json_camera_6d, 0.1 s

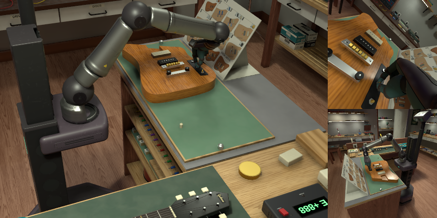R 146 -192 1824, -1 78 62, -44 -57 70, 0, tips 16 38 124, 18 54 125, 6 45 63, -11 43 56, -22 42 51. Base. Camera 1831, 2 -81 -58
{"arm": {"position": [0.146, -0.192, 1.824], "rotation": [-0.899, 0.262, -0.350, -0.437, -0.567, 0.699], "gripper": 0.000, "thumb": [0.016, 0.038, 0.124], "index": [0.018, 0.054, 0.125], "middle": [0.006, 0.045, 0.063], "ring": [-0.011, 0.043, 0.056], "little": [-0.022, 0.042, 0.051]}, "base": [0.000, 0.000, 0.000]}

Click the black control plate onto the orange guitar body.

{"arm": {"position": [0.146, -0.194, 1.823], "rotation": [-0.900, 0.263, -0.349, -0.437, -0.569, 0.697], "gripper": 0.000, "thumb": [0.017, 0.052, 0.119], "index": [0.019, 0.039, 0.119], "middle": [0.006, 0.045, 0.063], "ring": [-0.010, 0.042, 0.056], "little": [-0.021, 0.041, 0.051]}, "base": [0.000, 0.000, 0.000]}
